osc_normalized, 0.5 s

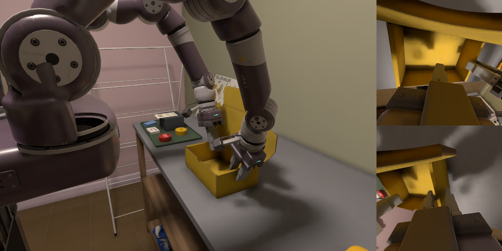R 472 -115 925, 11 41 -91, -10 -90 -42, 30. L 482 14 954, 1 -30 -96, -10 -95 29, 0. Base. Camera 59 -542 1272, 47 82 -33, 86 -51 -3

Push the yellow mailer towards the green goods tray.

[-0.003, -0.002, -0.031, -0.490, 0.143, 0.044, 0.42, -0.036, 0.625, 0.140, 0.418, 0.023, 0.115, 1.00, 0.000, 0.000, 0.000]
